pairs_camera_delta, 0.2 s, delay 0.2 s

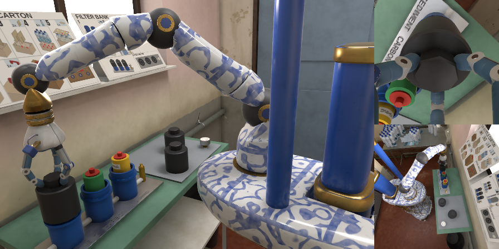R -337 135 698, 4 94 33, -93 -8 36, 42, tips 0 -30 146, 25 16 146, -24 15 146. Base. Camera 541, -5 -94 -32

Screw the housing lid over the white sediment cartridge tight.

position x=+1 y=-1 z=-2 rotation rx=+1.8 ry=+50.6 rz=+18.2 grip=-15 thumb thumb_x=+0 thumb_y=+22 thumb_z=-9 index index_x=-27 index_y=-17 index_z=-15 middle middle_x=+26 middle_y=-20 middle_z=-16 | base forward=+0 left=+0 turn_left=+0.0
